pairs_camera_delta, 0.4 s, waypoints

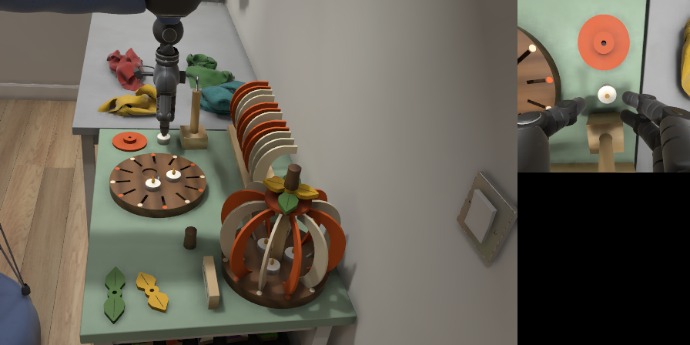R -262 -144 1478, -13 81 57, -11 -58 81, 52, tips 0 -38 177, 15 37 178, -15 36 178. Base. Camera 830, 13 -81 -57

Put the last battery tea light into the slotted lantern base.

position x=-2 y=+2 z=+7 rotation rx=+0.4 ry=+0.2 rz=+0.2 grip=+1 thumb thumb_x=+0 thumb_y=-1 thumb_z=+0 index index_x=+0 index_y=+0 index_z=+0 middle middle_x=+0 middle_y=+0 middle_z=+0 | base forward=+0 left=+0 turn_left=+0.1
